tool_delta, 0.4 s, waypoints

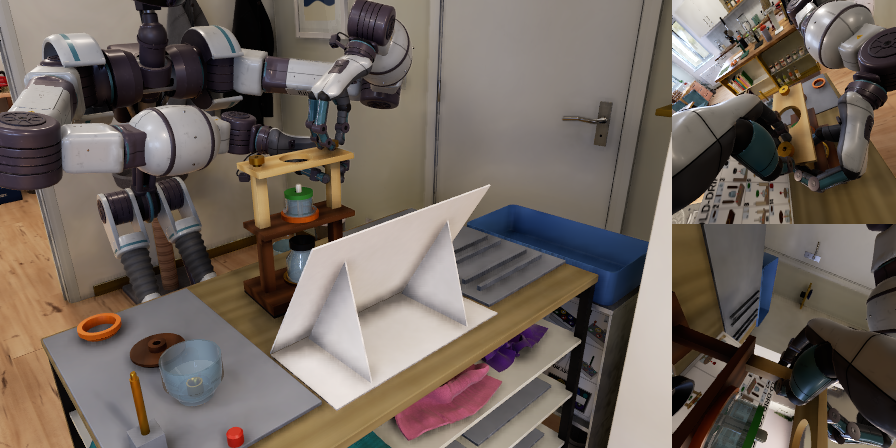R -21 340 1115, 56 25 -79, 82 0 58, 17, tips 21 38 152, 30 75 154, 5 76 154. L -15 258 1109, 0 100 2, 62 -1 78, 25, tips 22 -35 153, 34 -82 154, 9 -80 154. Base. Camera 588, -1 38 93, 100 3 0

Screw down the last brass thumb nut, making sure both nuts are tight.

R501499501500500500485t506533487i499476490m501487494 L501498501501500414508t500504500i500496500m500496500 B500500500
